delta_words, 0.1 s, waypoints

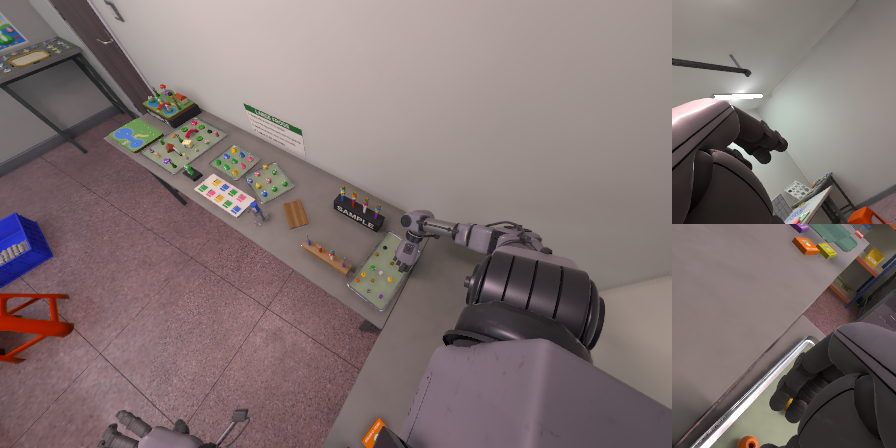R 292 912 329, 0 100 0, -40 0 -92, 26, tips 15 27 124, 22 68 125, 5 67 125, -11 40 66, -27 38 60. L -378 599 -125, -77 61 19, 58 79 -19, 96, tips 15 12 123, 26 -105 124, 5 -106 125, -16 -106 122, -40 -102 103. Base. Camera 983, 0 87 50, 100 0 0

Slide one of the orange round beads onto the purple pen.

R right 1 down 19 away 1 tipaway 0t500500500i500500500m500500500r500501499l500500500 L right 0 tipaway 0 B500500500
